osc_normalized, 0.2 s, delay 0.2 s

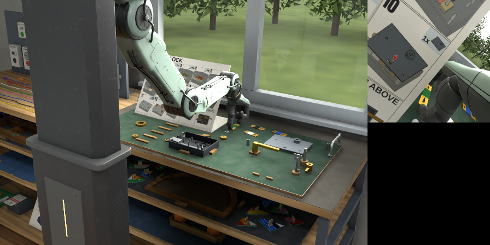R 812 25 26, 0 0 -100, 100 1 0, 42, tips 19 14 144, 19 98 145, 8 52 90, -13 48 80. Base. Camera -800 -758 735, 78 51 -37, 55 -83 1

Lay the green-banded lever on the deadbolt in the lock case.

[-0.002, 0.002, -0.012, 0.000, 0.000, 0.000, 0.32, 0.009, 0.024, -0.035, 0.003, -0.019, -0.035, 0.000, 0.000, 0.000, 0.000, 0.000, 0.000, 0.000, 0.000, 0.000]
